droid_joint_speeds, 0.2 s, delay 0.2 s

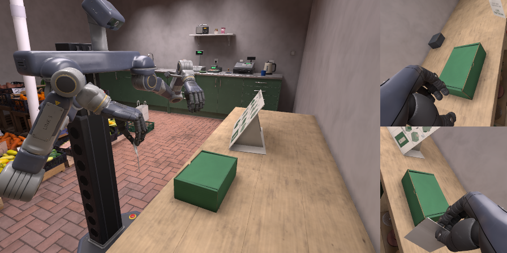R joints 68 54 -40 129 87 -101 -3, 355 -200 243, 13 12 -98, 69 70 17, 0, tips 15 41 124, 21 52 125, 4 53 125, -12 50 121, -28 49 110. L joints 84 69 -57 130 96 -81 -3, 354 201 242, 13 -13 -98, -70 70 -18, 30, tips 15 -24 124, 21 -70 125, 4 -69 125, -13 -70 122, -28 -72 110. Torso joints 559. Base. Camera 766 -654 503, -41 84 -34, 90 44 1

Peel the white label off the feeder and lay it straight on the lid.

[-0.13, -0.19, -0.15, 0.17, -0.49, 0.27, 0.16, 1.00, 0.000, 0.000, 0.000, 0.000, 0.000, 0.000, 0.000, 0.000, 0.000, 0.000, 0.000, 0.000, 0.000, 0.000, 0.000, -0.19, 0.01, -0.11, -0.15, -0.08, 0.03, -0.10, 0.70, 0.000, -0.010, 0.000, 0.000, 0.000, 0.000, 0.000, 0.000, 0.000, 0.000, 0.010, 0.000, 0.000, 0.009, 0.000, 0.000, 0.000, 0.000, 0.00]
